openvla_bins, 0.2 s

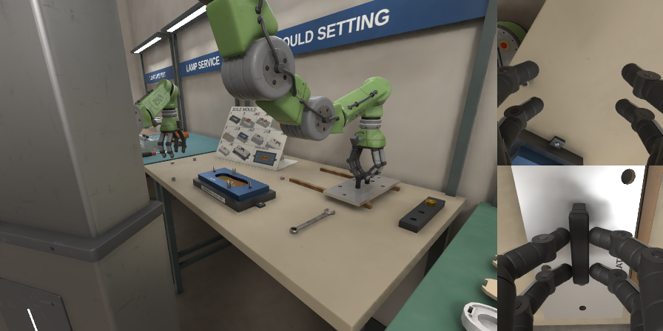R 380 27 769, 3 96 28, -60 -20 77, 14, tips 19 -15 147, 18 15 147, -18 16 147, -18 -14 147. L -323 -59 1018, 3 96 29, 28 -29 92, 70, tips 18 43 147, 18 -43 147, -18 -43 147, -18 43 147. Base. Camera 325, -3 -96 -29

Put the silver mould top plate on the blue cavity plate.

128 128 128 128 128 128 0 128 142 121 128 111 117 128 108 117 128 145 117 128 128 128 128 128 128 142 128 128 128 128 128 128 128 128 128 128 128 128 128 128 128
